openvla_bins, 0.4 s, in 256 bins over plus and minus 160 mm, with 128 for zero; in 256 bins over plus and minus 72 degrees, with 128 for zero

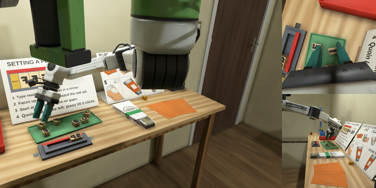R -431 100 901, -29 95 -8, -87 -23 43, 42. Base. Camera 539, 6 -92 -39

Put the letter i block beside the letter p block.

123 132 133 128 126 127 114 128 128 128
